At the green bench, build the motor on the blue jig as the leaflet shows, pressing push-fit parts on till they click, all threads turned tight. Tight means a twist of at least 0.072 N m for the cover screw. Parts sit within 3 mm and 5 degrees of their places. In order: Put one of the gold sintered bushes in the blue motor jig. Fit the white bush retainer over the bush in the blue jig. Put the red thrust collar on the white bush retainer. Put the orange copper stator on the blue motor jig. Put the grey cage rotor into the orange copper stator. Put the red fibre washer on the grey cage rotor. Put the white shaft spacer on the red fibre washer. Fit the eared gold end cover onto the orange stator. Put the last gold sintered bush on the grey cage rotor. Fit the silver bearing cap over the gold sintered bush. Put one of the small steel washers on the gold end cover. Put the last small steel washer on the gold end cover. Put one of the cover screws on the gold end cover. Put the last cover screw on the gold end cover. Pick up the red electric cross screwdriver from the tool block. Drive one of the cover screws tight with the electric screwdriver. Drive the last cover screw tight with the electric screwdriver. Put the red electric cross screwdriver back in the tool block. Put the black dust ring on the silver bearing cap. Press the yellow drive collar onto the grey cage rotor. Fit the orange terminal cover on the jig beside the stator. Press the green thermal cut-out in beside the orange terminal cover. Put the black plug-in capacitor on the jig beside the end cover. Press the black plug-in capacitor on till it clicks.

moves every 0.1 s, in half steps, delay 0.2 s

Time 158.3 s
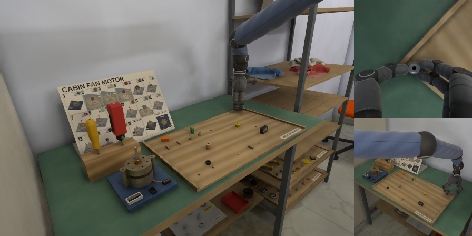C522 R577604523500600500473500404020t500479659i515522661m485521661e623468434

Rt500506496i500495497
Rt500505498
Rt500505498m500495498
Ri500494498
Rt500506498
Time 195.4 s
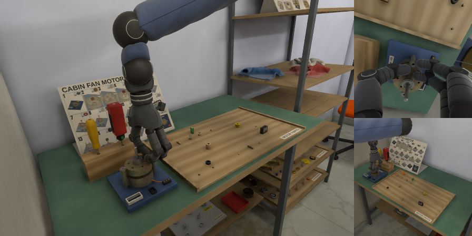C522 R474588390500600500574500432010t500482659i515517661m485512659e568462424

Rt500499500i500499500
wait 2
R501482503e501484503
R504466508
R508460514t500501500m500503500
R513466517m500504501
R509480512
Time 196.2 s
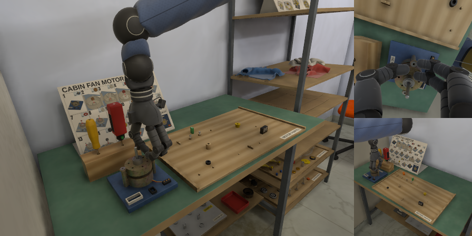C522 R474584392500600500574501432011t500481659i515517661m485512659e570458425

R503492503t500501500
Ri500499499
hold
Ri500499500
Rt500491508i500508508m500509508
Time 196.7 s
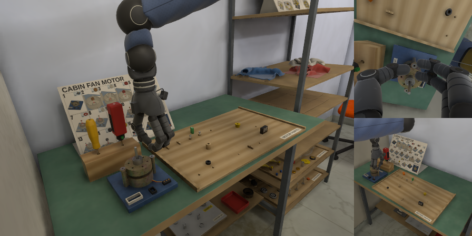C522 R476581394500600500574500432011t500482659i515517660m485516660e571456426

Rt500469520i500531519m500532519
Rt500444520i500551519m500551519
Rt500442510i500558510m500558510
Rt500457499i500540501m500540501
Rt500477495i500524496m500523497
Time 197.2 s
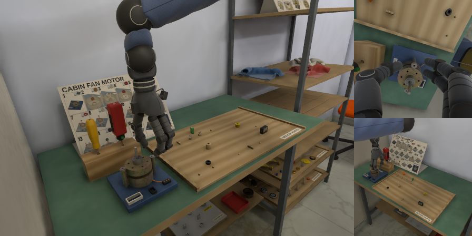C522 R476581394500600500574500432070t500452678i515545679m485545678e572456426

Ri500512497m500512497
hold
hold
R499494497500502500500m500501500
R499488497
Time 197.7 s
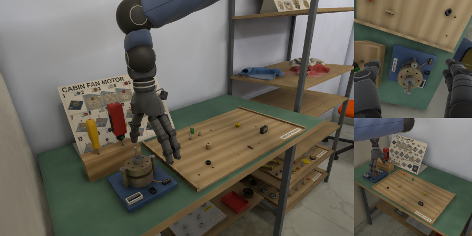C522 R476581394500600500574500432152t500408676i515591678m485590678e571456426

R501486498
R502484501t500505500i500495500m500495500
R502486505498502499500t500513500i500488500m500488500
R505488510498504499500t500512500i500488500m500488500
R508492514500504500500t500510500i500489500m500489500
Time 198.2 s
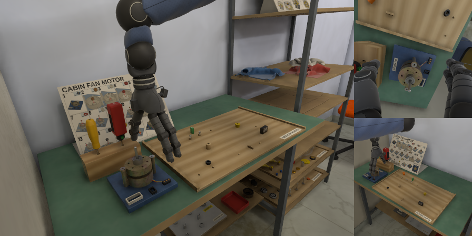C522 R476578395500600500573500432152t500411677i515587678m485587678e573455426

R509494516500504500500t500507500i500489500m500489500
R510496519500506500500t500506500i500489500m500489500
R513498522501508498500t500506500i500489500m500489500
R514500524501508498500t500507500i500489500m500489500
R514502524500508500500t500507500i500489500m500489500
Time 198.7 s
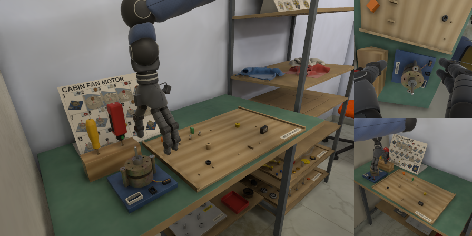C522 R479577400500600499570499428120t500426677i515568678m485568678e577454428

R514502524500508500500t500508500i500488500m500489500
R516502527500510500500t500508500i500488500m500489500
R518502532500512500500t500509500i500488500m500489500
R520502533501514498500t500509500i500488500m500488500
R518502532501514498500t500509500i500488500m500488500
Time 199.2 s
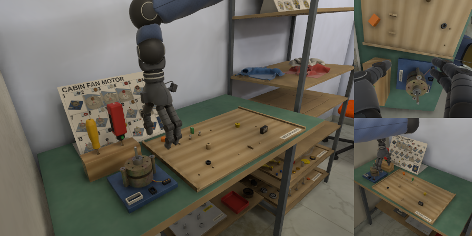C522 R483578408500600499563499423091t500438677i515551678m485552678e583456430

R518502532500514500500t500509500i500488500m500488500
R519504535498516499500t500511500i500488500m500487500e521502506
R519504535498516499500t500512500i500488500m500487500e511482504
R517502534500514500500t500512500i500487500m500487500e509474503
R518500532501516498500t500512500i500488500m500488500e512488502
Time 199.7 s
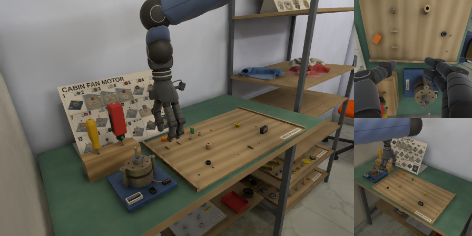C522 R488580418501600498552497414058t500453677i515533678m485533679e588454431

R520502533501516498500t500512500i500494500m500494500e516504504
R519502535500516500500t500513500i500495500m500495500e519508505
R520504533500514500500t500513500e518506504
R518502532500514500500t500502499i500497499m500497499
R519502535500516500500t500503498i500496498m500495498
